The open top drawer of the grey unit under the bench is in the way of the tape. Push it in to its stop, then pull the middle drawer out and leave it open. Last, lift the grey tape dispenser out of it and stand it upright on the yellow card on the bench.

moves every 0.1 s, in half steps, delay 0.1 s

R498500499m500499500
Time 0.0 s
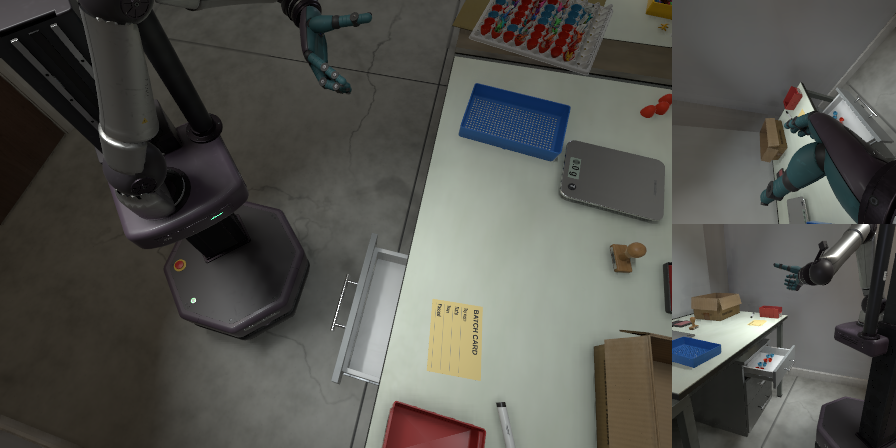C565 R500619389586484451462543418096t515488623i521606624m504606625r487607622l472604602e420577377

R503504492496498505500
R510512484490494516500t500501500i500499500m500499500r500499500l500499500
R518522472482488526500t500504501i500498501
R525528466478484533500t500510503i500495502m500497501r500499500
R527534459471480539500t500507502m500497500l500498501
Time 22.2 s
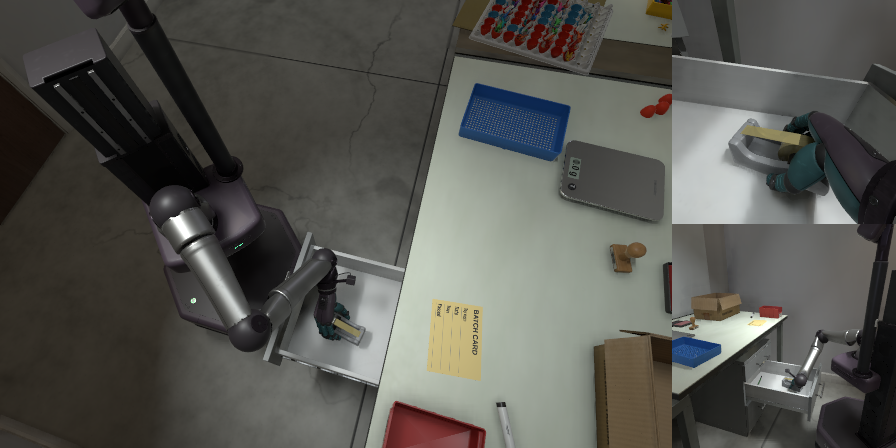C565 R485813303541584465454486413056t515510625i521581625m504580626r487579622l472595607e435725288

Rt501513499i499494499m500496499r500498500l500495502
Rt502527496i499486498m500492498r500496499l500499501
Rt503539491i499479497m500488497r501494499l500497501
Ri500481497l500497501
Rt503540490i500479496m501487497l500496501
Rl500496501
R501492503t502540489
R501478503m500488497
R502454501
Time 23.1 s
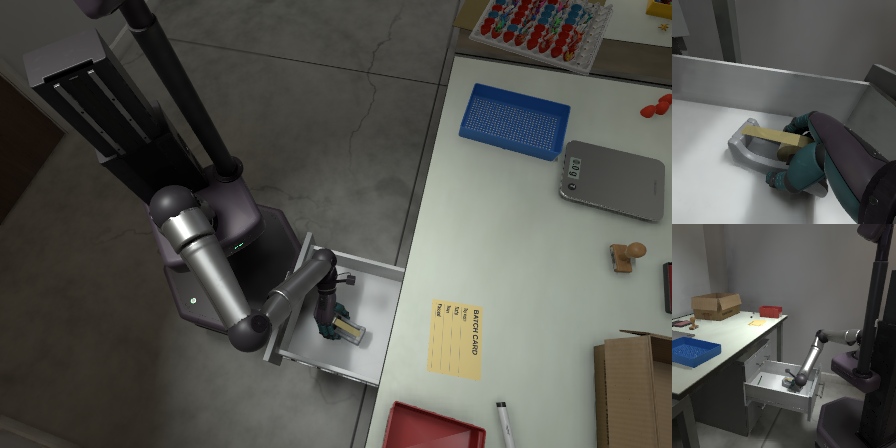C565 R485813303541584466454486412052t517511625i521578625m504577626r488576621l473589609e435725287

R500424500t500541489r500495499l500501500
R500400500e507418486
R499388502t499541489l501502499e521390495
R500396500e528376504
R497418501
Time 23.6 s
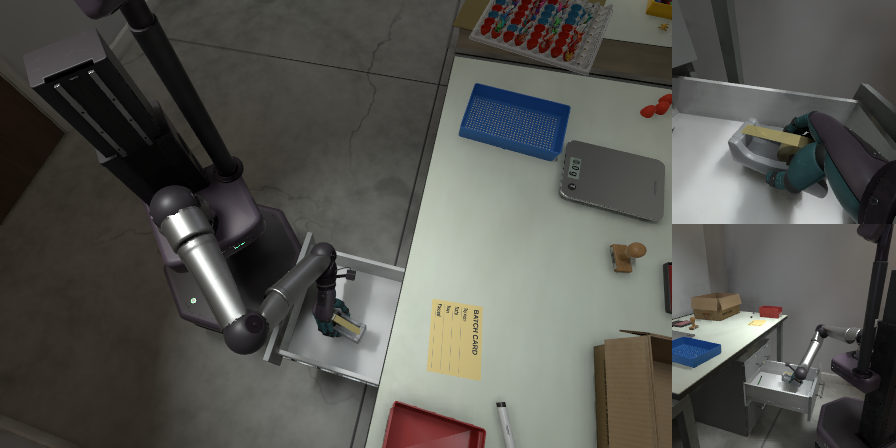C565 R486797304542584465454486412052t517511625i521579625m504577626r488576621l472589609e437708286

R497444501e518422510
Rt498540489l501501500e512454508
R498484499
hold
hold
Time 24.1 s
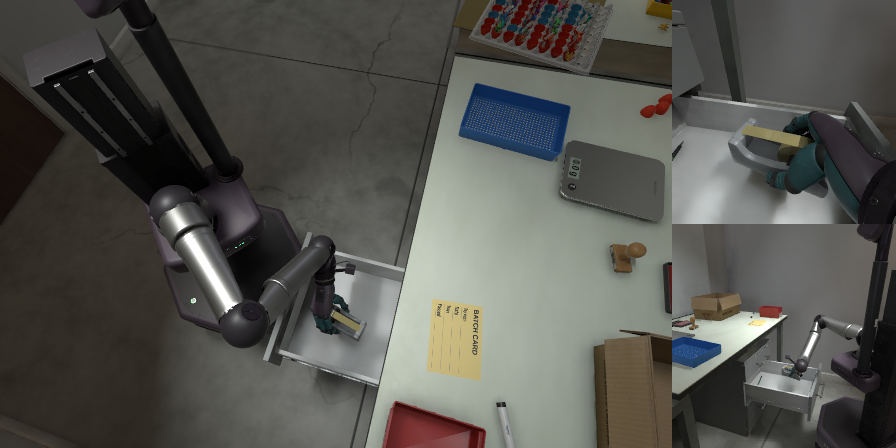C565 R485789304541584465454486412052t514511625i521578625m504577626r488577621l473591609e439699287

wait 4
R499494502t502541489r500495500
hold
hold
R495482496500492500500
R493466491500484500500
R488440479500472500500
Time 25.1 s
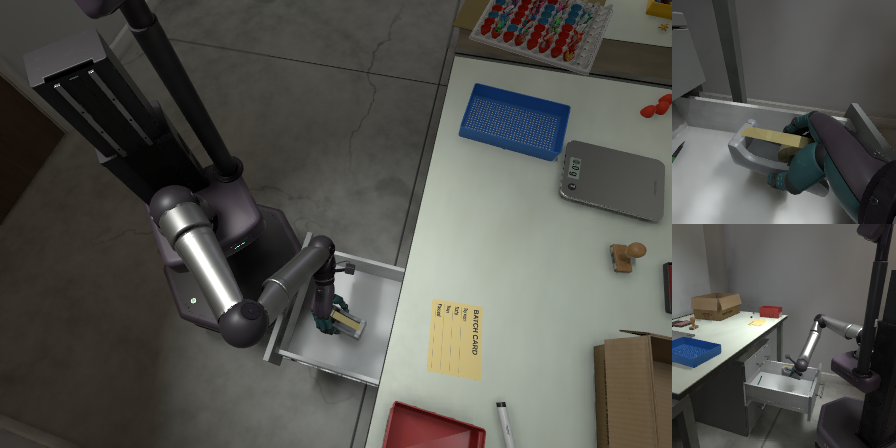C565 R485787303543584466457486411052t514511625i521578625m504577626r487577622l473591609e438696286

R487420472500464500500
R485406465500456500500
R483398464500452500500
R483396464500450500500e377370495
R486394467500450500500e366372506
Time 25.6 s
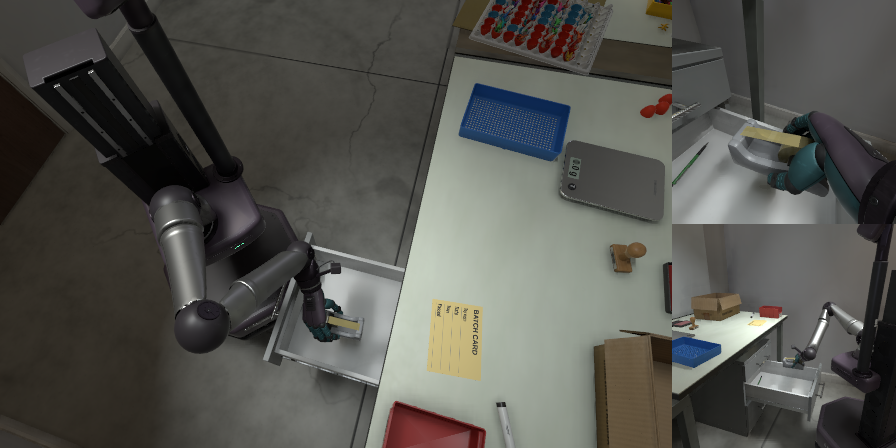C565 R483769297551584481485486402052t514511625i521578625m504577626r487577622l473591609e420672282

R491394471500450500500
R495392477500450500500
R502392484500448500500
R508390488498448499500
R515390495498448499500t503541489r500494499l499500500
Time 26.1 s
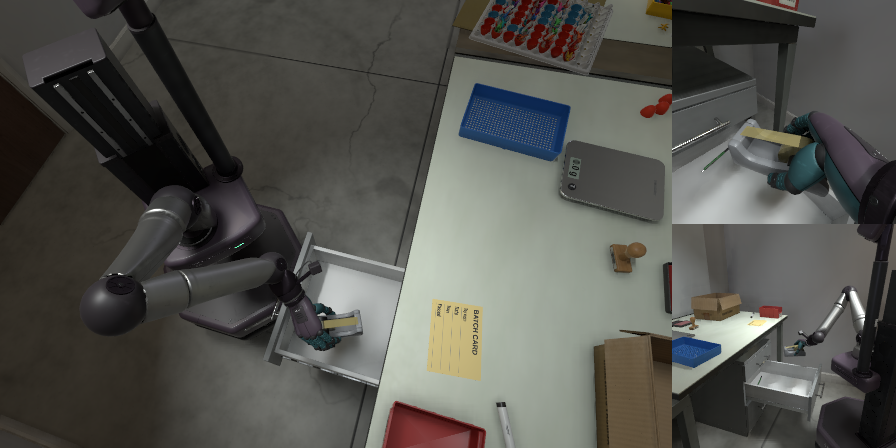C565 R483748293554584500521486403052t514511625i521578625m504577626r487577622l473591609e393647290

R522390499500450500500
R527392503501450498500
R532392507501450498500
R535392510501450498500l501499500
R536392513501450498500
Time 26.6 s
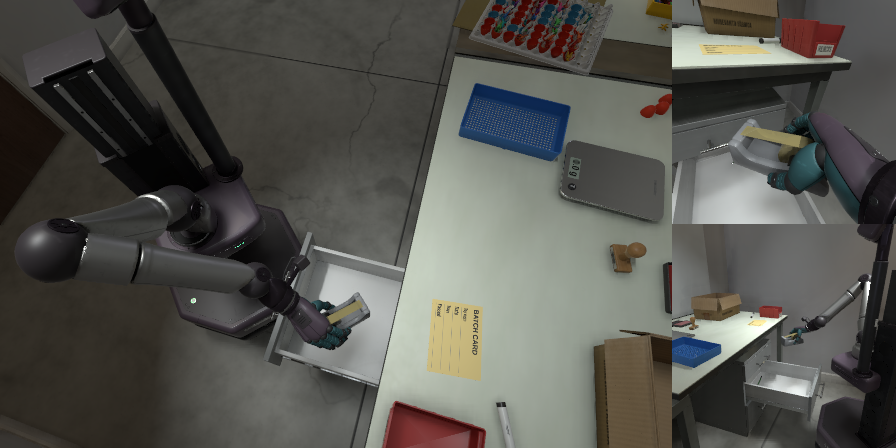C565 R489726294550584519555486417052t514511625i521578625m504577626r487577622l472591609e380630308

R538392513501450498500l501496501
R536392511501450498500
R541390510501450498500e515478541
R544392507500450500500
R556392503500450500500
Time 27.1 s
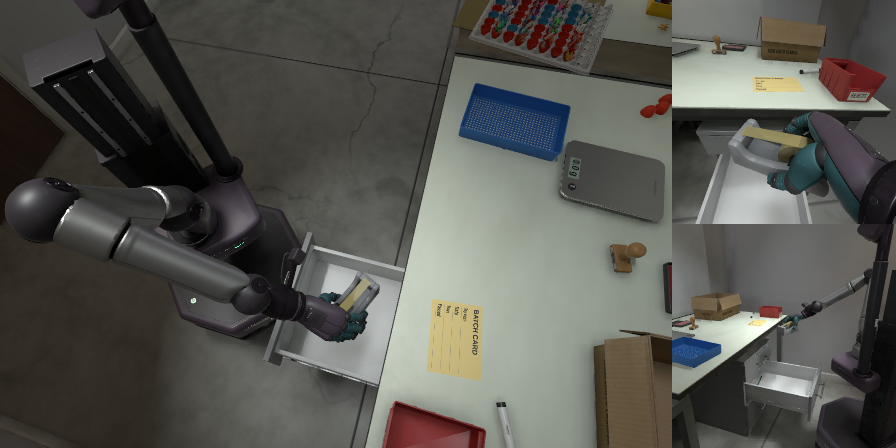C565 R497705297540584536580486442052t514511625i521578625m504577626r487577622l473587609e381624319

R572398494500450500500
R591410481501454498500
R609428468501462498500
R622452456500472500500
R627470447500480500500
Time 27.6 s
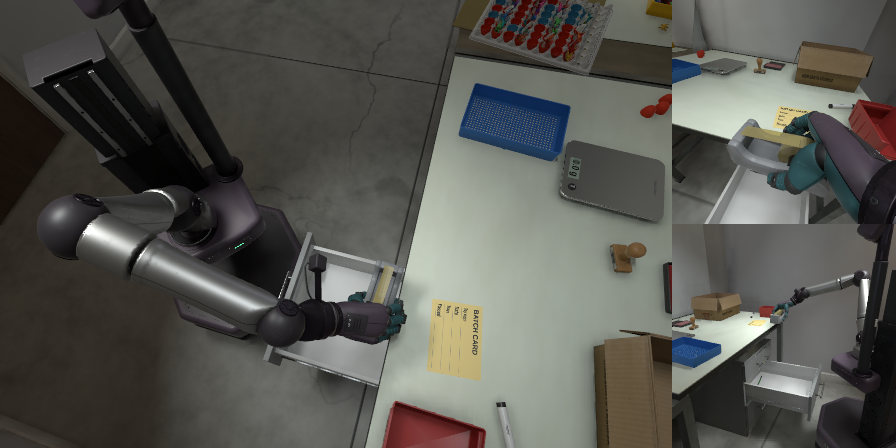C565 R516689294527584547594486470052t514511625i521578625m504577626r487577622l473587609e396630309

R628482443500484500500
R627488441501488498500
R621492445499490497500
R608502451499492497500
R583524464499494497500
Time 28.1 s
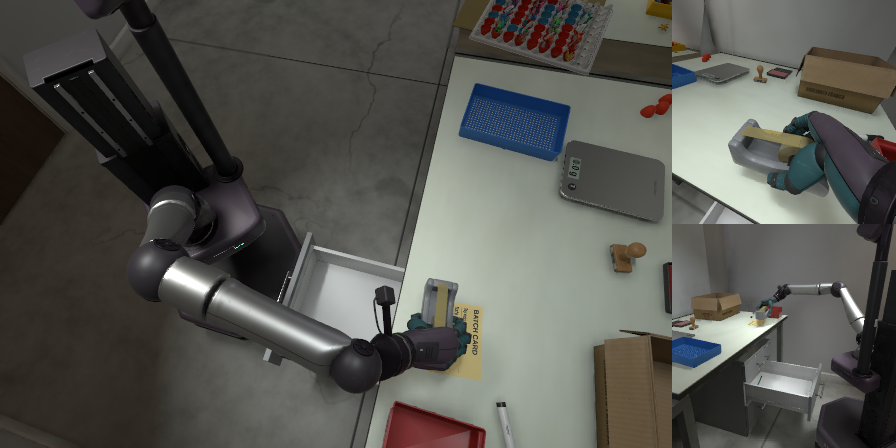C565 R542688283521584550597487480052t514511625i521578625m504577626r487577622l473587609e424648299

R554546474
R528550487t504541489l499500500
R513542494
R503530497
R498522499
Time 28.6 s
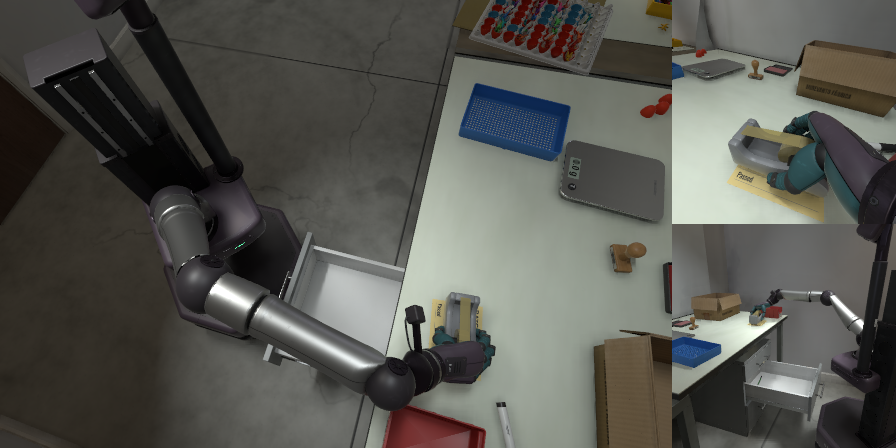C565 R550697280521584550597486482052t515511625i521578625m504577626r487577622l472587609e433658297

R496514499l501498500
hold
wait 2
R497504501t500521497i500490499m500494499r500497499
Rt499500500i500499500m500499500r499500500
Rt500498500i500502500m500502500r500502500l500503500
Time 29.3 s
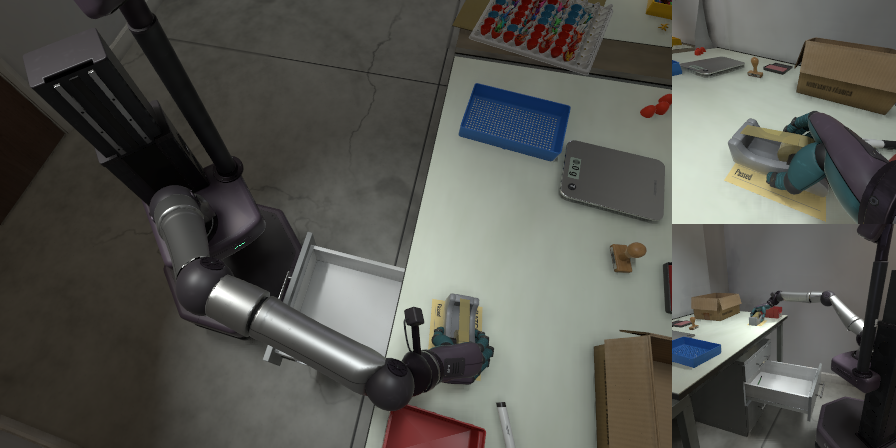C565 R550699280522584550597486481053t516510625i521579625m504578626r487577622l473585609e432659296

R497504501t500496500i500504500m500504500r500504500l500505499
Rt500492499i500510500m500510500r501509500l500507498
Rt499487499i500516500m500515500r500516500l501509497
Rt499492500i500510500r500513500l501510496
Rt499497500m500506499l500510495
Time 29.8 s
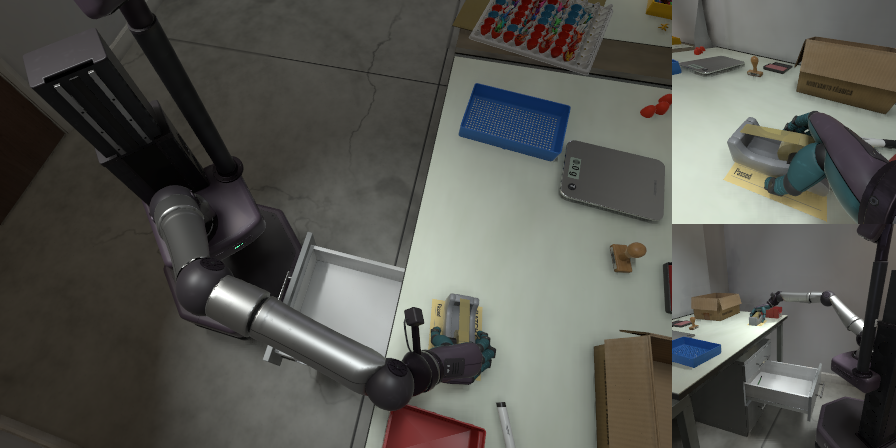C565 R550700280522584549597486481079t515498624i521593626m504591626r487591622l473597606e432659296

Rt500502500l499508495
Rt500502500l499503498
R498490499l500497502
R497476497l500494503
R496454492
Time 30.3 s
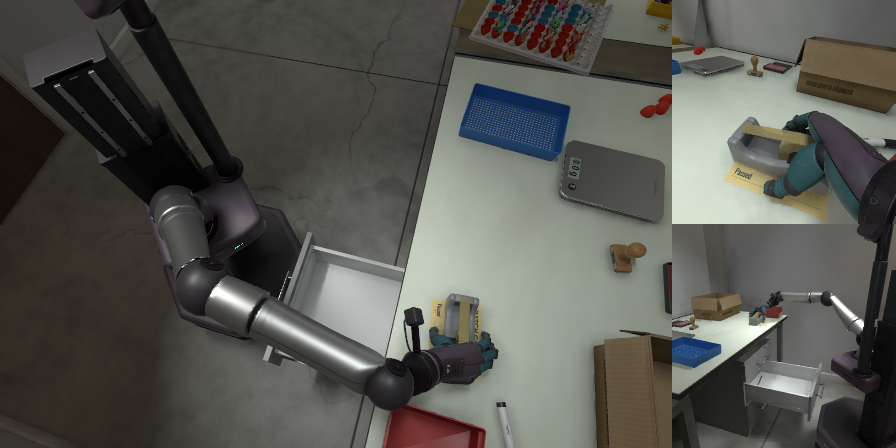C565 R550699280522584550597486481081t515499624i521594626m504594625r487595622l473600605e432659296

R496430488
R491412484
R481402483501500498500
R462400482503500497500
R439404481505500493500
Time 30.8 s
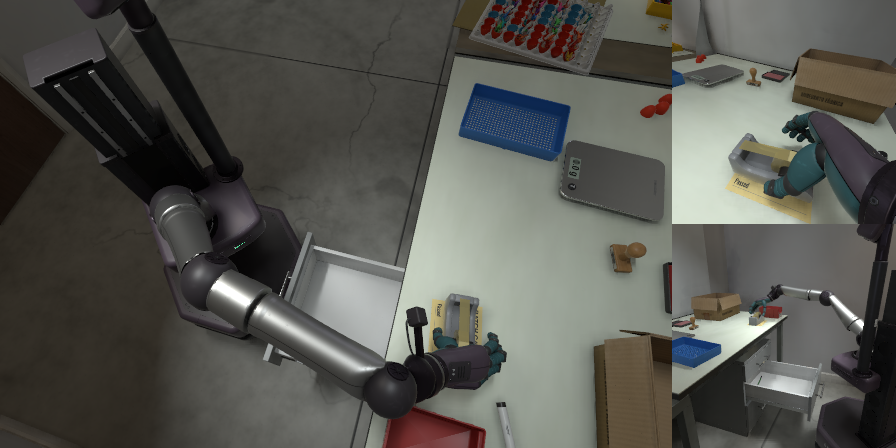C565 R548684277522584550597486481081t515499624i521594626m504594625r487595622l473596606e434657299

R424412482505500491500
R418422486506500489500
R426436489506500489500
R441450492
R462468495504498495500
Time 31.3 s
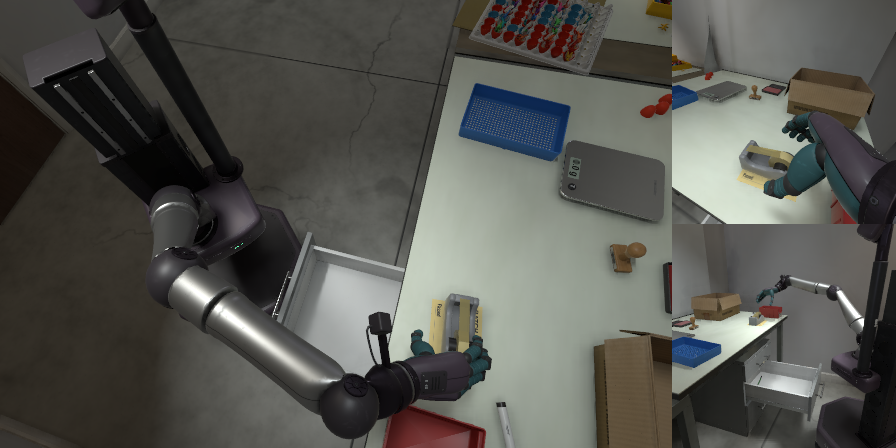C565 R534667273528580553596480480081t515499624i521594626m504594625r487595622l473596606e420647297

R480482497
hold
R496496501
hold
hold
hold
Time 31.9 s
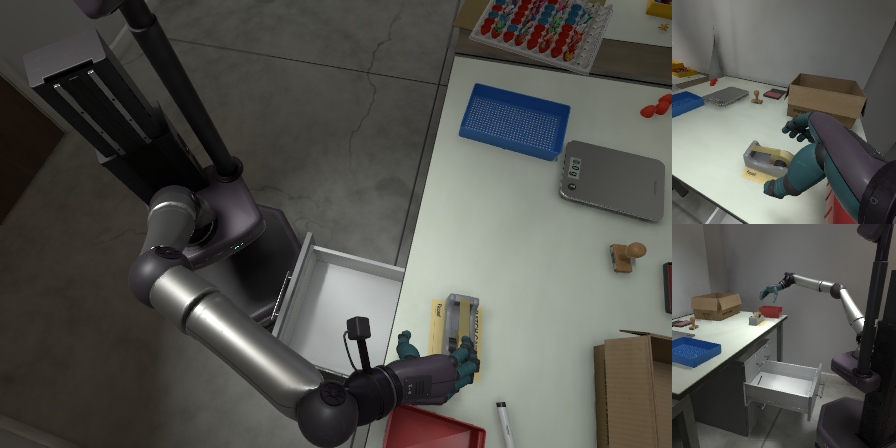C565 R531664272528579554596479481081t515499624i521594626m504594625r487595622l473596606e418647297

hold
hold
R495498502
hold
hold
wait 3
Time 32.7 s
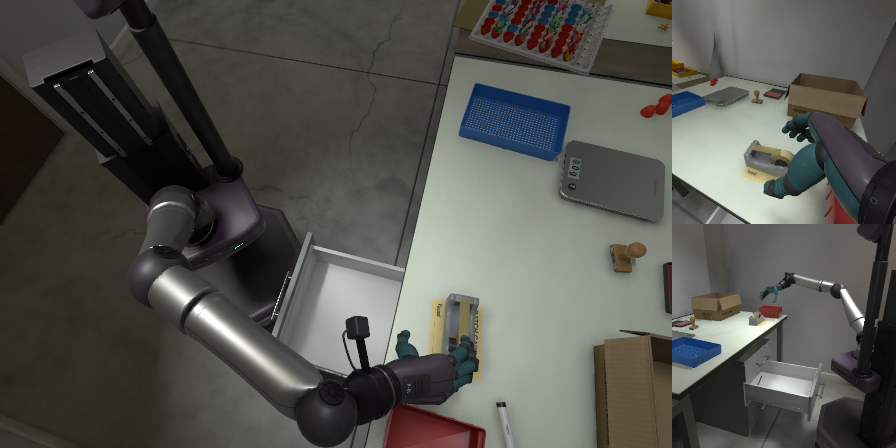C565 R531664273528579554596479481081t515499624i521594626m504594625r487595622l473596606e418646297

hold
hold
hold
hold
hold
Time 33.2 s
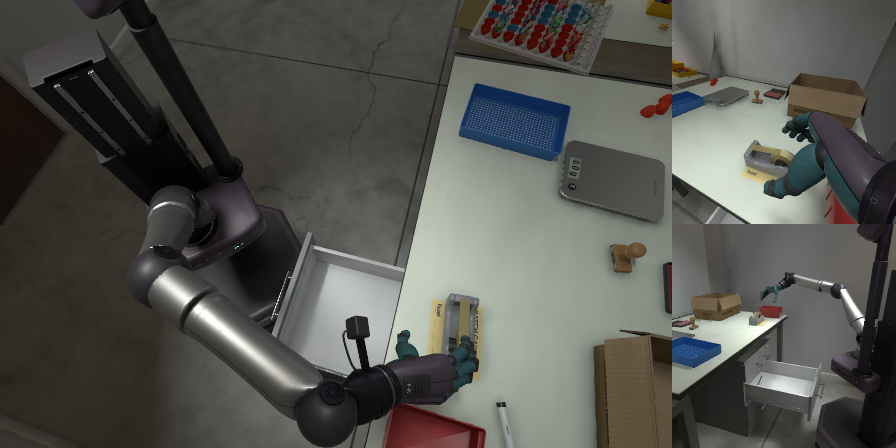C565 R531664273528579554596479481081t515499624i521594626m504594625r487595622l473596606e418646297

done
